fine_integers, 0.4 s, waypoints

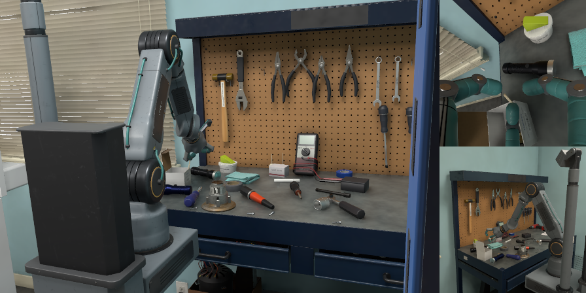R 641 94 138, 80 24 -55, -38 -49 -78, 30, tips 0 -23 133, 20 11 133, -20 11 133. Camera -842 -600 498, 91 37 -21, 37 -93 -5
64143,9397,13783,-20725,10099,-9149,2959,0,-2329,13290,1959,1110,13277,-1965,1112,13289

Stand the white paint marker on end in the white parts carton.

66397,-2530,12306,-25643,11142,-9374,3395,0,-2513,13285,2187,1230,13284,-2195,1279,13318
